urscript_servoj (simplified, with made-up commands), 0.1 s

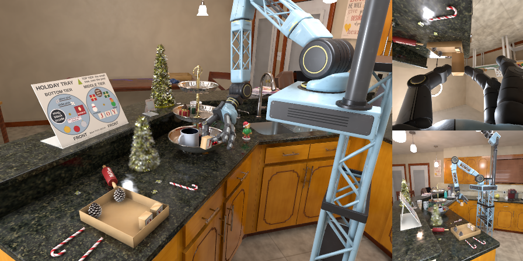R joints 23 51 7 139 -92 -46 -103, 453 108 249, 11 78 -62, -99 13 -1, 25, tips 0 -24 175, 30 94 176, 0 24 178, -30 95 177. Torso joints 877. Base. Camera -94 1044 681, 52 -78 -35, -83 -56 1
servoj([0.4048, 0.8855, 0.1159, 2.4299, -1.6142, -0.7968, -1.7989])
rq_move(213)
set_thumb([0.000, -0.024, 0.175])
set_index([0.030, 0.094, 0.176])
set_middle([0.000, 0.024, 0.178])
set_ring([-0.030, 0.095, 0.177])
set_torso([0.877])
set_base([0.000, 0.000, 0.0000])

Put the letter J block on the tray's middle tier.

servoj([0.5066, 0.8768, 0.0222, 2.3965, -1.8104, -0.8866, -1.7553])
rq_move(238)
set_thumb([0.000, -0.016, 0.174])
set_index([0.030, 0.095, 0.176])
set_middle([0.000, 0.011, 0.174])
set_ring([-0.030, 0.094, 0.177])
set_base([0.000, 0.000, 0.0003])
